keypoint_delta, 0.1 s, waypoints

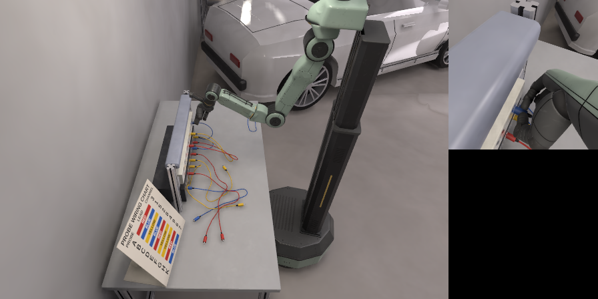R -172 1009 1293, -37 87 -33, -3 34 94, 0, tips 23 42 128, 26 68 132, 8 54 75, -14 51 67. Base. Camera 1977, -1 68 73, 100 1 0

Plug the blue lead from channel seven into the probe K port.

R500499499500500499500500499t503517491i502482488m500500500r500500500 B500500499
